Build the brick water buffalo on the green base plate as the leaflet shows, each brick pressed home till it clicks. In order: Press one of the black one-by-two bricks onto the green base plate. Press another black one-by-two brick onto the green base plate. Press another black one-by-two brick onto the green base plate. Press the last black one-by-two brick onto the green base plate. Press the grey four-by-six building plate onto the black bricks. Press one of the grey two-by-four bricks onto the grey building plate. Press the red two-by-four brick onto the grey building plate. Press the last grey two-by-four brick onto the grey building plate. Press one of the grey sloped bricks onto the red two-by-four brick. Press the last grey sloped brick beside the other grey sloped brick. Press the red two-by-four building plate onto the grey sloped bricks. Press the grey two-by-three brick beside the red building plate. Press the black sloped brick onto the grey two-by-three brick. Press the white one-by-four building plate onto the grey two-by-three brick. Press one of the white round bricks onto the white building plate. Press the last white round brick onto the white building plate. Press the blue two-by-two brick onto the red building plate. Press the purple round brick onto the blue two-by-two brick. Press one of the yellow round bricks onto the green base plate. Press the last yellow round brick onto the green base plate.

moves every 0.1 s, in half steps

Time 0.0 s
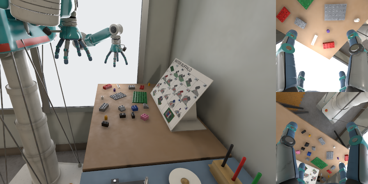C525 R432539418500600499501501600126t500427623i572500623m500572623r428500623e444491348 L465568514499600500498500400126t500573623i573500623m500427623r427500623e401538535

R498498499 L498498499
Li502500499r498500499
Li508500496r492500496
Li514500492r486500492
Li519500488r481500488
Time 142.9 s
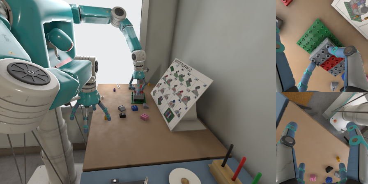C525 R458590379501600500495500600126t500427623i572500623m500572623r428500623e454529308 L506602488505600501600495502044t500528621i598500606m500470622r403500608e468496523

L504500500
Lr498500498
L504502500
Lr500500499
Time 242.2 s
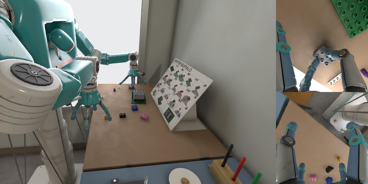C525 R459590379500600500495500600126t500427623i572500623m500572623r428500623e454529308 L496611521500600500518500402021t500517623i595500610m500483623r405500609e425564530

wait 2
Lt500495500i501500499m500505500
hold
Lt500495500m500506500
Lt500495497m500508496
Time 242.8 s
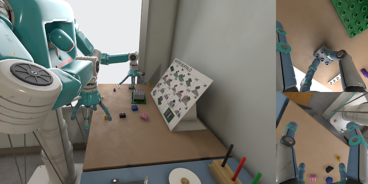C525 R459590379500600500495500600126t500427623i572500623m500572623r428500623e454529308 L496610521500600500518500402018t500515624i594500610m500484625r405500609e425564530

Lt500494496i500500499m500510494r501500501
Li499500500r502500501
L498488499t500495497m500509495r502500502
L499468497500504500500t500494497i500500499m500510494r502500502
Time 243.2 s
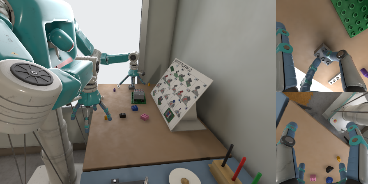C525 R459590379500600500495500600126t500427623i572500623m500572623r428500623e454529308 L496610521500600500518500402014t500513622i591500613m500487623r407500611e425564530

L502450492500518500500t500493497i501500499m500511494r504500503
L505446478500538500500t500492496i501500499m500513493r503500502
L510452466500550500500
L512464461500554500500t500490495i502500499m500515492r504500502
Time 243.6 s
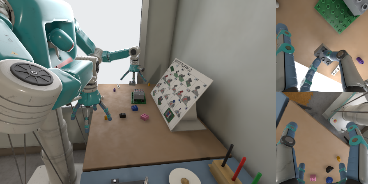C525 R459590379500600500495500600126t500427623i572500623m500572623r428500623e454529308 L497601518500600500499500400014t500514623i588500615m500487622r410500613e428561532

L512474458500554500500t500489494i502500499m500516491r505500504
L511480460500554500500t500488493m500517490
L512480463500554500500t500487493m500518489r504500503
L512480463500556500500t500486492i499500500m500519488r502500501e527472513
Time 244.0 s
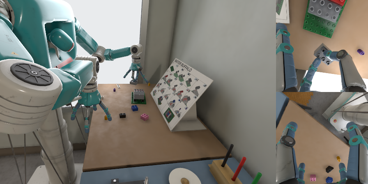C525 R459590379500600500495500600126t500427623i572500623m500572623r428500623e454529308 L500595509500600500454500411013t500514623i589500615m500487622r414500617e434558532

L510480462500556500500m500521487e527466517
L511480465500554500500t500485491m500522486r501500500e526472507
L511480465500554500500t500492495i501500499m500512492r503500501
L509480464500554500500t500491495m500512492r504500502
